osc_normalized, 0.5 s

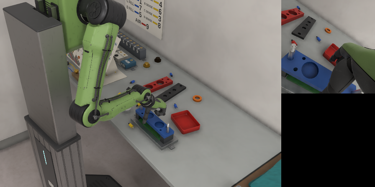R 307 -194 91, 1 5 -100, 99 -14 0, 69, tips 15 -12 123, 15 101 125, 6 43 74, -10 40 66. Base. Camera -546 -959 1085, 56 57 -60, 72 -69 2

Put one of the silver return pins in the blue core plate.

[0.432, -0.085, 0.132, -0.119, -0.026, 0.086, 0.35, 0.001, 0.185, 0.008, -0.004, -0.166, 0.006, 0.000, 0.000, 0.000, 0.000, 0.000, 0.000, 0.000, 0.000, 0.000]
